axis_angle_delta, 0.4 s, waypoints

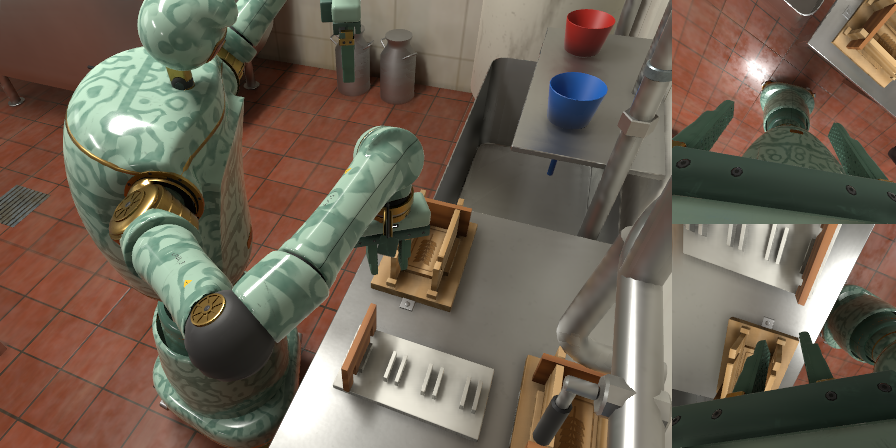R 454 -258 148, 2 -1 -100, -98 -18 -2, 36. L 397 111 299, 0 0 -100, 0 -100 0, 110. Base. Camera 419 -761 758, -6 69 -72, 100 2 -6

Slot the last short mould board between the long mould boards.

right position: -3.8 -7.0 -0.7; rotation: -0.01 0.02 -1.00 17.6
left position: 0.0 0.0 -0.1; rotation: 0.98 -0.20 0.02 0.1
base: 0.0 0.0 0.0
